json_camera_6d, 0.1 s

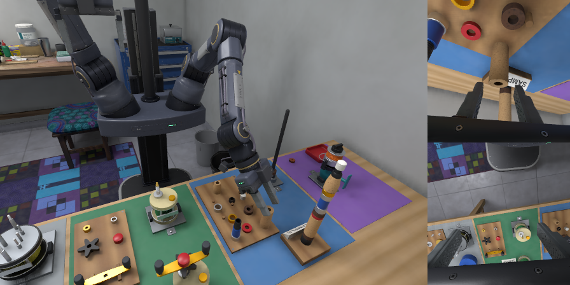R -298 -243 586, -6 83 56, 93 -15 32, 110. L 155 174 637, 46 88 11, 62 -41 67, 44. Base. Camera 583, 6 -83 -56
{"right": {"position": [-0.298, -0.243, 0.586], "rotation": [-0.355, -0.538, 0.765, 0.933, -0.153, 0.325], "gripper": 0.110}, "left": {"position": [0.155, 0.174, 0.637], "rotation": [-0.631, 0.241, 0.737, 0.623, -0.408, 0.667], "gripper": 0.044}, "base": [0.000, 0.000, 0.000]}

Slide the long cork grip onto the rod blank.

{"right": {"position": [-0.298, -0.242, 0.586], "rotation": [-0.355, -0.538, 0.765, 0.933, -0.153, 0.325], "gripper": 0.110}, "left": {"position": [0.153, 0.194, 0.650], "rotation": [-0.631, 0.241, 0.737, 0.624, -0.407, 0.667], "gripper": 0.044}, "base": [0.000, 0.000, 0.000]}
